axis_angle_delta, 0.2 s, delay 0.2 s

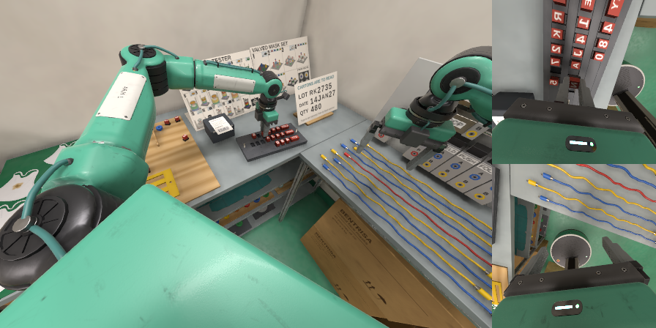R 560 -143 231, 0 0 -100, 0 -100 0, 110. L 658 248 82, -1 0 -100, -62 -79 1, 19. Base. Head 29 51. Camera 123 37 562, 55 31 -78, 49 -87 0

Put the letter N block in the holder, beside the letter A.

right position: 0.0 0.1 0.1; rotation: 0.02 -0.99 -0.12 0.1
left position: 0.0 0.0 -2.2; rotation: -0.69 -0.59 -0.42 0.6; gripper: 0.0
base: 0.0 0.0 0.0
